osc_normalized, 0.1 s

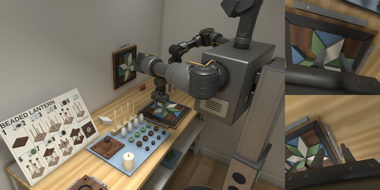R 525 -241 108, 0 0 -100, -1 -100 0, 50. L 481 -41 44, 0 0 -100, 98 18 0, 41. Base. Camera -229 912 779, 59 -65 -47, -73 -68 3

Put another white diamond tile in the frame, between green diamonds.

[0.000, 0.000, 0.000, 0.000, 0.000, 0.000, 0.10, -0.005, 0.003, -0.004, 0.000, 0.000, 0.000, -0.01, 0.000, 0.000, 0.000]
